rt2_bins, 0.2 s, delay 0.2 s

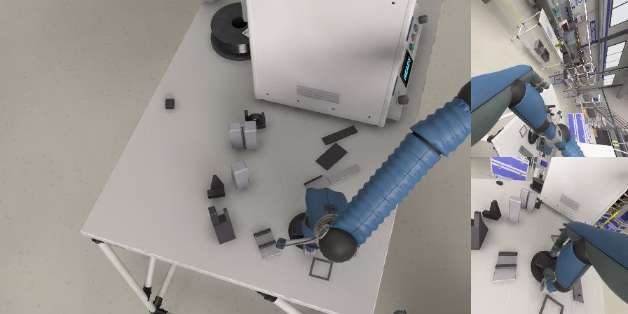R 783 -73 1020, 14 0 -99, 17 -98 3, 25, tips 29 38 176, 31 107 179, 11 72 104, -19 68 92. L 615 261 1323, 59 -81 3, -75 -53 40, 154, tips 26 17 196, 37 -167 199, 7 -168 200, -22 -169 194. Camera 669 531 2386, 24 -48 -85, -94 -32 -9

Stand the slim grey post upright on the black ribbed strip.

0 128 128 136 128 128 128 207 128 130 126 128 128 128 128 127 135 128 127 134 128 128 128 128 128 128 0 128 128 128 128 128 128 128 128 128 128 128 128
